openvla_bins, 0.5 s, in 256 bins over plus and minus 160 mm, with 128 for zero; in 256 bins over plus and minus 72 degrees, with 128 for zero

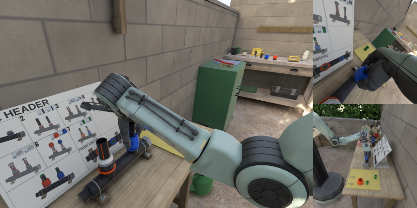R -90 125 590, -2 90 43, 26 -41 87, 45, tips 18 22 149, 30 87 150, 8 86 150, -13 51 68. Base. Camera 475, 2 -90 -43

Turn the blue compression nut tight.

127 128 128 129 104 117 105 126 116 130 128 133 129 128 135 130 128 128 128 128 128 128
